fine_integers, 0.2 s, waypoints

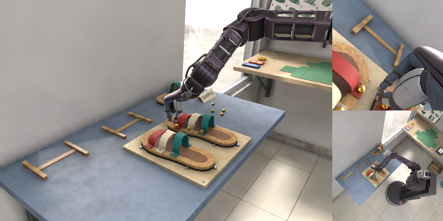R 596 -117 75, 2 -1 -100, 85 -52 2, 0, tips 12 30 104, 13 47 106, 5 37 61, -8 34 54, -18 33 48. Base. Camera 521 714 513, 10 -89 -44, -99 -12 2
59635,-11744,7511,27239,15339,143,0,1212,2985,10429,1336,4675,10635,498,3671,6075,-821,3362,5389,-1824,3340,4755,0,0,0

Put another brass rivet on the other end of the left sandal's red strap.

56814,-16340,9133,27256,15342,103,1243,1235,2229,10426,1236,5675,10535,499,3681,6247,-827,3345,5555,-1807,3340,4784,-5,13,1
